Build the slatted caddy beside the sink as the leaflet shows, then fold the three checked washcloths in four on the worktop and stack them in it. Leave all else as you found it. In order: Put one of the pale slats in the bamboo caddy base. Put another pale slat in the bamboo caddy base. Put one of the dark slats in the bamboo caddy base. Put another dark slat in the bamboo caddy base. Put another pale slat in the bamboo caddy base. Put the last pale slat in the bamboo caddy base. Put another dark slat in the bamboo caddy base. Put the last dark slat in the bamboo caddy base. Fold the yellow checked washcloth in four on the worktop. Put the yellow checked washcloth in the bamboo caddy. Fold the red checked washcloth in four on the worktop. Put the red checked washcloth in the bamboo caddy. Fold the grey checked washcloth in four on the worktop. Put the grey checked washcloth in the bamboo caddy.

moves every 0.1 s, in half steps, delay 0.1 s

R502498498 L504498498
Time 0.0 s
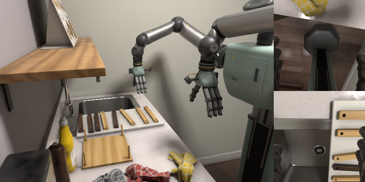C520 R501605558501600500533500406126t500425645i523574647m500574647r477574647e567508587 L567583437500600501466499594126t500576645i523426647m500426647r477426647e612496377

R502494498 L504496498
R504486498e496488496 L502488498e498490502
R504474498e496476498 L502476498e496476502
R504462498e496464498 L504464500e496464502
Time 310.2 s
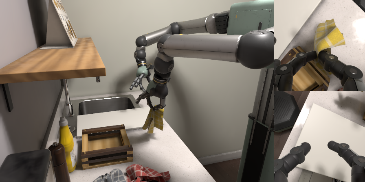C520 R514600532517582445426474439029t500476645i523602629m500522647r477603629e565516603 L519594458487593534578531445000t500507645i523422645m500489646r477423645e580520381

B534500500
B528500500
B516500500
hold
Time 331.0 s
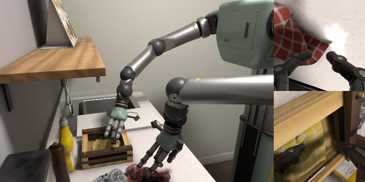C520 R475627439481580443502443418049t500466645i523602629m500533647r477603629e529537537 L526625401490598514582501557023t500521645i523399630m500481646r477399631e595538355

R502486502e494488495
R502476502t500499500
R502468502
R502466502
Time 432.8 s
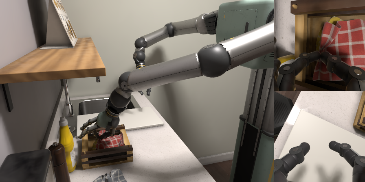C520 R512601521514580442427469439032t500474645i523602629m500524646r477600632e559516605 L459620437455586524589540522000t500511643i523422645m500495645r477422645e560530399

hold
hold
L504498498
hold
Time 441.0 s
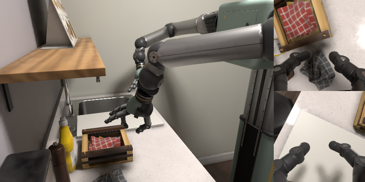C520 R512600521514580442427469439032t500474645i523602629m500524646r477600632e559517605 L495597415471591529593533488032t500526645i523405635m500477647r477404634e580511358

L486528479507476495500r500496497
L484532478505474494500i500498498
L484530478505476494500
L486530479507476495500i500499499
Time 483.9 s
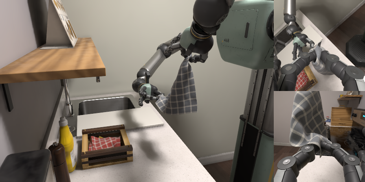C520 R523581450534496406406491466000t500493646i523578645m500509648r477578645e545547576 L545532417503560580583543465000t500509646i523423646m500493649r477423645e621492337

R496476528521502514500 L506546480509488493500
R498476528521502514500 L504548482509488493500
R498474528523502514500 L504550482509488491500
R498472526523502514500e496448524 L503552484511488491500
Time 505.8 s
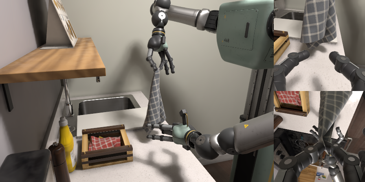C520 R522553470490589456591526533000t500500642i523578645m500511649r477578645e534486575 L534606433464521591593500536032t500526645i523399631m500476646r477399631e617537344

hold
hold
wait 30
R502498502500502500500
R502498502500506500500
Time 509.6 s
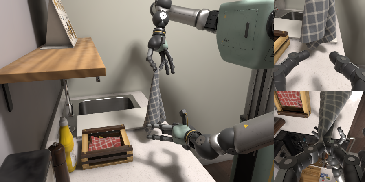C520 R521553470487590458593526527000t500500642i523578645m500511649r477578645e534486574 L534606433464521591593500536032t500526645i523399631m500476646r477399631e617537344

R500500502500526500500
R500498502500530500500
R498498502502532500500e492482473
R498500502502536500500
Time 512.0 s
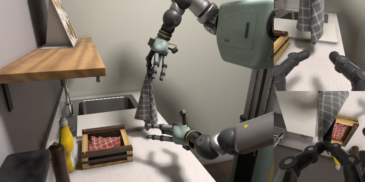C520 R515553471461592506540523411000t500500642i523578645m500511649r477578645e541451530 L534606433464521591593500536032t500526645i523399631m500476646r477399631e617537344

hold
R502500504
hold
hold
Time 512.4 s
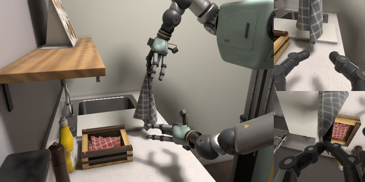C520 R514553471462592508537523410000t500500642i523578645m500511649r477578645e542450529 L534606432464521591593500536032t500526645i523399631m500476646r477399631e617537344

R504498502
hold
hold
hold
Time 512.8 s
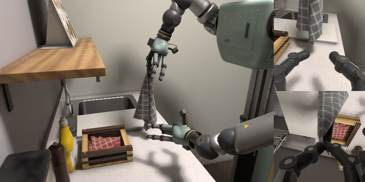C520 R515553471462592508537523410000t500500642i523578645m500511649r477578645e542450529 L534606433464521591593500536032t500526645i523399631m500476646r477399631e617537344

hold
hold
hold
hold
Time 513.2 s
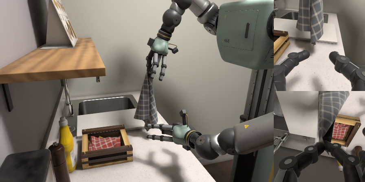C520 R514553471462592508537523410000t500500642i523578645m500511649r477578645e542450529 L534606433464521591593500536032t500526645i523399631m500476646r477399631e617537344

hold
hold
hold
hold
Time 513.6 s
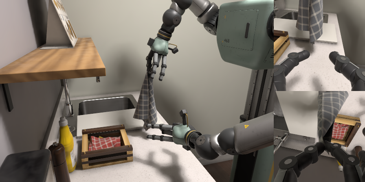C520 R514553471462592508537523410000t500500642i523578645m500511649r477578645e542450529 L534606433464521591593500536032t500526645i523399631m500476646r477399631e617537344

hold
hold
hold
hold
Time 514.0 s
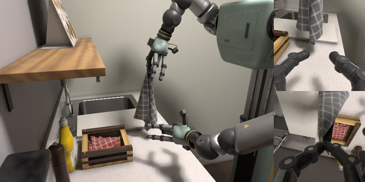C520 R514553471462592508537523410000t500500642i523578645m500511649r477578645e542450529 L534606433464521591593500536032t500526645i523399631m500476646r477399631e617537344

hold
hold
hold
hold
hold
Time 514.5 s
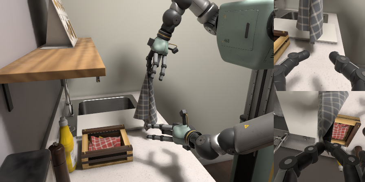C520 R514553471462592508537523410000t500500642i523578645m500511649r477578645e542450529 L534606433464521591593500536032t500526645i523399631m500476646r477399631e617537344

hold
hold
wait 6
R502498504498502500500 L502498502500498500500
R502498504498506500500 L504498504
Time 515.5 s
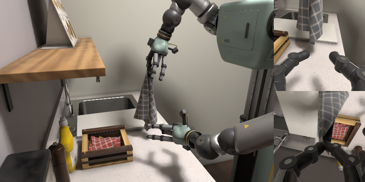C520 R514553471462592508537523410000t500500642i523578645m500511649r477578645e542450529 L534606433464521591593500536032t500526645i523399631m500476646r477399631e617537344

R502498502500510500500 L503498506500496500500
R500500502500514500500 L503496508500494500500
R500500502500518500500 L505496508500492500500
R500498502500522500500 L505496510500490500500
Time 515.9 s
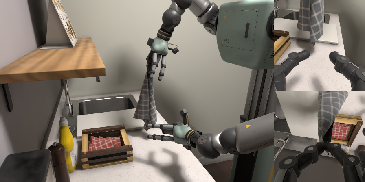C520 R514554471463592511529522407000t500500642i523578645m500511649r477578645e541451527 L534605433461521590592500540032t500526645i523399631m500476646r477399631e619538343

R500498502500526500500e509492471 L507496513500488500500
R498498502498530500500e517484465 L507496513500486500500
R500498502498534500500 L509496515500486500500
R500498502498538498500e503504470 L509494517500484502500
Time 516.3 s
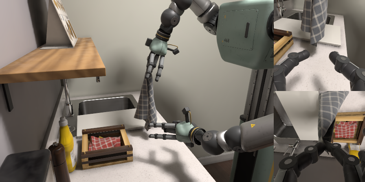C520 R514554471465592517513522403000t500500642i523578645m500511649r477578645e543449522 L535605435454521586588500547032t500526645i523399631m500476646r477399631e621538343

R498500502500538498500e511498465 L506494519498484502500
R496500504500538500500e513498465 L507494517498484500500
R496498502498538500500 L509494517500482500500
R498496502498538500500 L509494517500482500500
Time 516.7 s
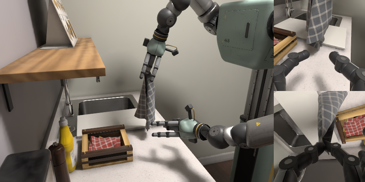C520 R513554471472593525485522404000t500501642i523578645m500511649r477578645e545449516 L536604438444521580582500557033t500526645i523399631m500476646r477399631e625540343

R498500502500538500500e507502468 L506494519500484500500
R498500504500538500500e513498467 L504494518500484500500
R498498502498538500500 L504494518500484500500
R498498504498538500500 L504494520500484500500
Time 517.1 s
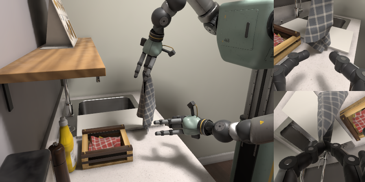C520 R512554471482593532455521413000t500501642i523578645m500511649r477578645e546450510 L537603441434521572573500568033t500526645i523399631m500476646r477399631e628543344

R498498504498538500500e496512482 L500494520500484502500
R498500504500538500500e506504476 L500496522500484502500
R498498502500536500500 L500496522500482500500
R498498504498538502500 L500494522500482500500
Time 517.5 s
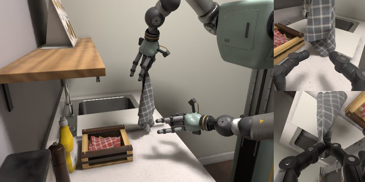C520 R512554471492593535433521429000t500501642i523578645m500511649r477578645e546452506 L537602445425521563565500576033t500526645i523399631m500476646r477399631e628548347

R498498504498538502500e491516491 L498494522500484500500
R498498504498538500500 L496494522500484502500
R498500504498538500500e495514490 L498494524500484502500
R498500504498538500500e501506488 L498496522500484500500e490532525
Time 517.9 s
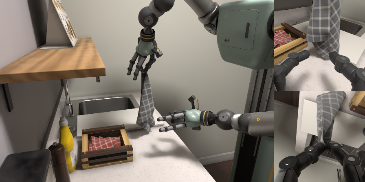C520 R511553471502594535415520451000t500501642i523578645m500511649r477578645e544455506 L536601449418521553555500584033t500526645i523399631m500476646r477399631e628555351

R498498504498534500500 L498496520500484500500e488530525
R498496504500532500500 L498496520500486500500
R500498504500528500500 L500496518500488500500
R500500504498524500500 L499496514500488500500
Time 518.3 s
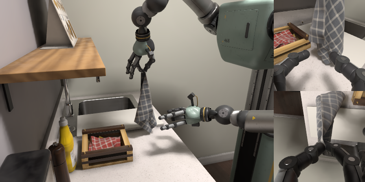C520 R510553471510594534406520471000t500501642i523578645m500511649r477578645e544456505 L535601452413521545546500589033t500526645i523399631m500476646r477399631e626560355

R500500504498520500500 L501496512500490500500
R502498504500516500500 L499496512500492500500
R502498502500512500500
R502498502500508502500 L501498506500496502500
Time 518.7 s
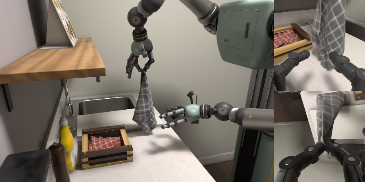C520 R510553471515594531403520486000t500501642i523578645m500511649r477578645e542458506 L535600454410521539540500592033t500526645i523399631m500476646r477399631e626564359

L502498504
L502498504498500500500
hold
L502498502500500500500
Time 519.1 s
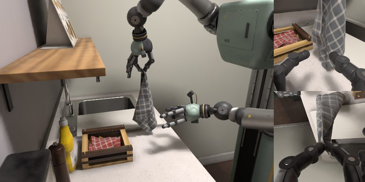C520 R510553471515594531402519490000t500501642i523578645m500511649r477578645e541458506 L535600455410521537538500592033t500526645i523399631m500476646r477399631e626566360

hold
hold
R504500504
hold
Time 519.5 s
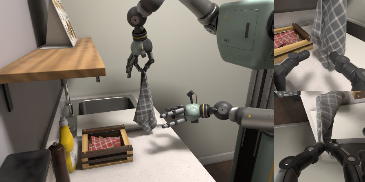C520 R510553471515594531402519490000t500501642i523578645m500511649r477578645e541458506 L535600455410521537538500592033t500526645i523399631m500476646r477399631e626566360

hold
R502498504
hold
hold
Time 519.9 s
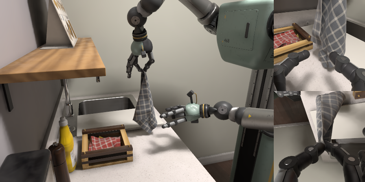C520 R510553471515594531402519489000t500501642i523578645m500511649r477578645e541458507 L535600455410521537538500592033t500526645i523399631m500476646r477399631e626566360

hold
hold
hold
hold
hold
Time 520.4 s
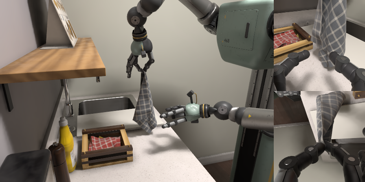C520 R510553471515594531402519490000t500501642i523578645m500511649r477578645e541458507 L535600455410521537538500592033t500526645i523399631m500476646r477399631e626566360

hold
hold
hold
hold
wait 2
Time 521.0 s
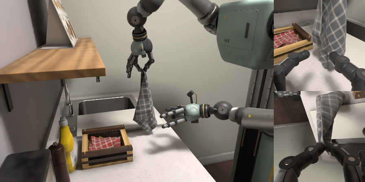C520 R510553471515594531402519490000t500501642i523578645m500511649r477578645e541458507 L535600455410521537538500592033t500526645i523399631m500476646r477399631e626566360

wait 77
L498498504
L493498505
L487498507
L481498508
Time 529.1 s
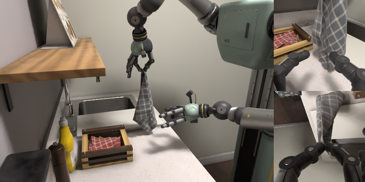C520 R510553471515594531402519490000t500501642i523578645m500511649r477578645e541458507 L533600455410521537538500592033t500526645i523399631m500476646r477399631e626566361

L477498510
L475496512
L473496512
L473496512
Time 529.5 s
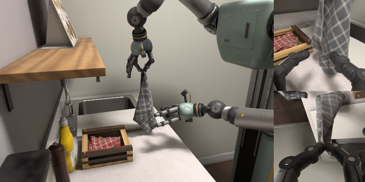C520 R510553471515594531402519490000t500501642i523578645m500511649r477578645e541458507 L528600457410521537538500592033t500526645i523399631m500476646r477399631e622567362

L473496512
L477498512e473498508
L479500510
L481500508
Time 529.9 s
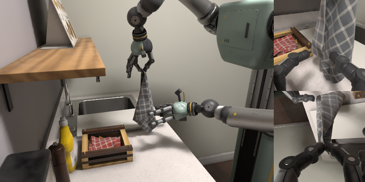C520 R510553471515594531402519490000t500501642i523578645m500511649r477578645e541458507 L522600459410521537538500592033t500526645i523399631m500476646r477399631e618567364

L483502509
L485502509
L487500509
L485500507
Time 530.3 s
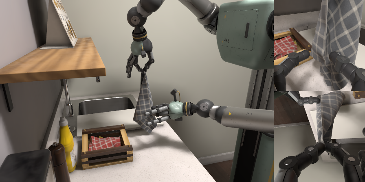C520 R510553471515594531402519490000t500501642i523578645m500511649r477578645e541458507 L518600460410521537538500592033t500526645i523399631m500476646r477399631e615568366

L488502505
L490502505
L493500505
L495500506
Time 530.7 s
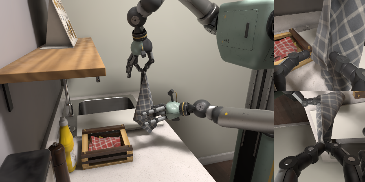C520 R510553471515594531402519490000t500501642i523578645m500511649r477578645e541458507 L515601461410521537538500592033t500526645i523399631m500476646r477399631e613568368

hold
hold
hold
hold
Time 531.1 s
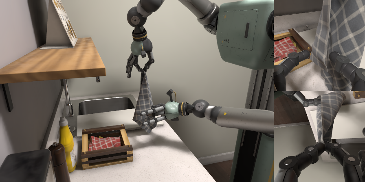C520 R510553471515594531402519490000t500501642i523578645m500511649r477578645e541458507 L514601461410521537538500592033t500526645i523399631m500476646r477399631e612568368

hold
hold
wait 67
L502500502
L502502502
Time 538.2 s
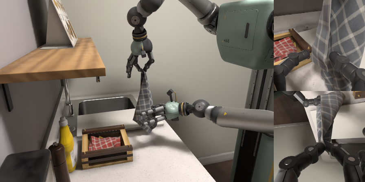C520 R510553471515594531402519490000t500501642i523578645m500511649r477578645e541458507 L514601461410521537538500592033t500526645i523399631m500476646r477399631e612568368

L500506502
L500508502
L500508504
L498510502
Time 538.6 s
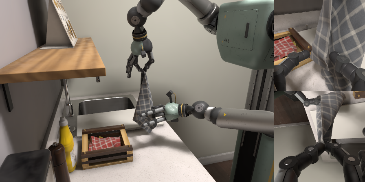C520 R510553471515594531402519490000t500501642i523578645m500511649r477578645e541458507 L514603461410521537538500592033t500526645i523399631m500476646r477399631e612569369

L498510502
L500508502
L500506502
hold
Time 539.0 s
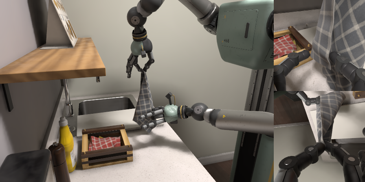C520 R510553471515594531402519490000t500501642i523578645m500511649r477578645e541458507 L513605461410521537538500592033t500526645i523399631m500476646r477399631e612569370

L500500504
hold
L502498502
hold
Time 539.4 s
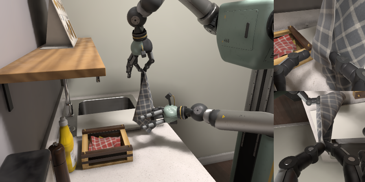C520 R510553471515594531402519490000t500501642i523578645m500511649r477578645e541458507 L513605461410521537538500592033t500526645i523399631m500476646r477399631e612570370

hold
hold
hold
hold
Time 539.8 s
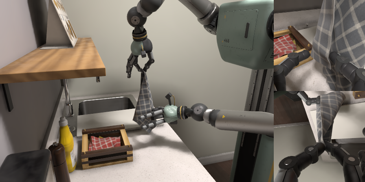C520 R510553471515594531402519490000t500501642i523578645m500511649r477578645e541458507 L513605461410521537538500592031t500526645i523399631m500476646r477399631e612570370

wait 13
Lt500496500i500498498m500503500
Lt500495500m500504500
Lt500495500m500504500
Lt500495500m500504500
Lt500495500m500504500
Lt500495500m500504500
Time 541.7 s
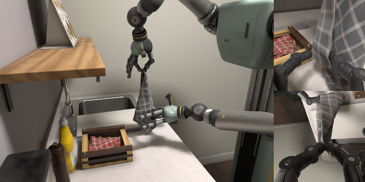C520 R510553471515594531402519490000t500501642i523578645m500511649r477578645e541458507 L513605461410521537538500592022t500520645i523400632m500480646r477399631e612570370

Lt500495500m500504500
Lt500495500m500504500
Lt500495500m500504500
Lt500495500m500504500
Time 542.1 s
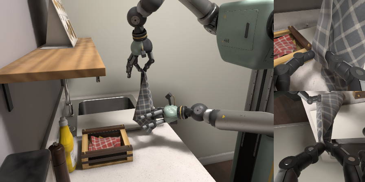C520 R510553471515594531402519490000t500501642i523578645m500511649r477578645e541458507 L513605461410521537538500592012t500515645i523400632m500485646r477399631e612570370

Lt500495500m500504500
Lt500495500m500504500
Lt500495500m500504500
Lt500495500m500504500
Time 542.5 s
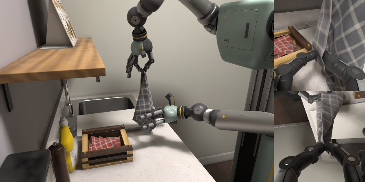C520 R510553471515594531402519490000t500501642i523578645m500511649r477578645e541458507 L513605461410521537538500592002t500509645i523400632m500490646r477399631e612570370

Lt500495500m500504500
Lt500494500m500506500
Lt500494499m500507499
Lt500493497m500510496r500499499
Lt500481490i500501500m500527485r500501501
Lt500472483i500503503m500540473r500504504
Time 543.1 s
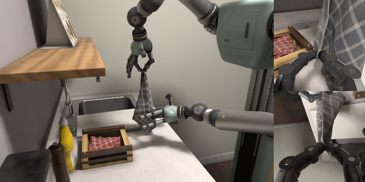C520 R510553471515594531402519490000t500501642i523578645m500511649r477578645e541458507 L513605461410521537538500592000t500507646i523401632m500490648r477399631e612570370

Lt500469480i500506504m500543469r500507505
Li500505504r500507506
Li500506504r500507505
Li500507504r500507504
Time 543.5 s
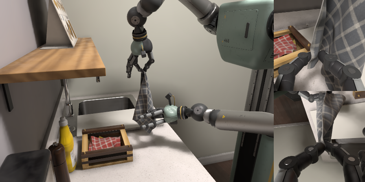C520 R510553471515594531402519490000t500501642i523578645m500511649r477578645e541458507 L513605461410521537538500593000t500506646i523406637m500491647r477406636e612570370

Lr500507504
Li500506504r500507504
Li500507504r500507504
Lr500507503
